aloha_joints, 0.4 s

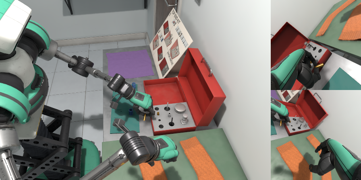R joints 47 61 -19 98 76 -80 -10, 543 -338 192, 0 0 -100, 87 49 0, 28, tips 15 17 124, 15 77 126, 6 44 74, -10 40 66, -21 39 60. L joints 47 12 -53 98 12 -75 34, 545 -57 59, 16 0 -99, -91 39 -15, 0, tips 18 -35 106, 19 -54 108, 6 -44 67, -10 -41 60, -21 -40 54. Torso joints 235. Base. Camera 448 -660 836, 6 71 -70, 99 -12 -3
[0.828, 0.210, -0.928, 1.715, 0.207, -1.312, 0.587, 0.00, 0.018, -0.035, 0.106, 0.019, -0.054, 0.108, 0.006, -0.044, 0.067, -0.010, -0.041, 0.060, -0.021, -0.040, 0.054, 0.824, 1.058, -0.325, 1.719, 1.328, -1.391, -0.178, 0.29, 0.015, 0.017, 0.124, 0.015, 0.077, 0.126, 0.006, 0.044, 0.074, -0.010, 0.040, 0.066, -0.021, 0.039, 0.060, 0.235, 0.000, 0.000, 0.000]

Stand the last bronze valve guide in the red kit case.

[1.001, 0.211, -1.101, 1.687, 0.100, -1.273, 0.312, 0.01, 0.018, -0.038, 0.105, 0.020, -0.050, 0.106, 0.006, -0.045, 0.065, -0.010, -0.042, 0.058, -0.021, -0.041, 0.053, 0.825, 1.057, -0.325, 1.719, 1.329, -1.392, -0.178, 0.29, 0.015, 0.017, 0.124, 0.015, 0.076, 0.126, 0.006, 0.044, 0.074, -0.010, 0.040, 0.066, -0.021, 0.039, 0.060, 0.235, 0.000, 0.000, 0.000]
